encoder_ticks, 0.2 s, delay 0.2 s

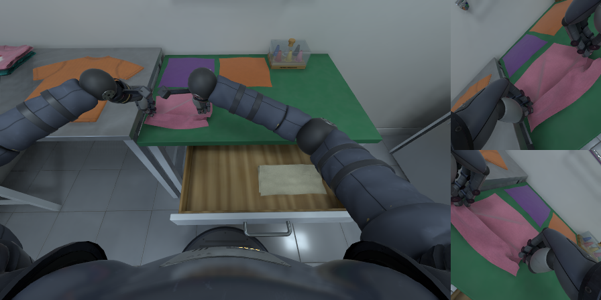R joints 64 4 -68 85 29 -86 58, 582 89 812, 1 0 -100, 98 18 1, 0, tips 13 48 120, 22 49 125, 3 48 124, -12 51 122, -28 88 110. L joints 63 60 -66 106 54 -62 39, 579 276 812, 2 0 -100, -99 16 -2, 0, tips 17 -39 124, 22 -51 126, 5 -45 124, -12 -47 122, -27 -49 110. Torso joints 567. Base. Head 0 57. Camera 120 0 1265, 54 0 -84, 0 -100 0
2780,2089,1272,3015,2375,1066,2712,0,13,48,120,22,49,125,3,48,124,-12,51,122,-28,88,110,2761,2734,1296,3256,2667,1340,2490,0,17,-39,124,22,-51,126,5,-45,124,-12,-47,122,-27,-49,110,567,0,0,2048,2047,2701

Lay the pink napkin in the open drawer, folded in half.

2780,2086,1272,3003,2375,1075,2706,29,12,19,123,24,74,128,2,75,128,-13,71,123,-27,88,110,2761,2734,1296,3255,2668,1341,2489,0,21,-80,100,18,-27,113,5,-35,118,-12,-46,122,-27,-50,110,567,0,0,2048,2047,2701
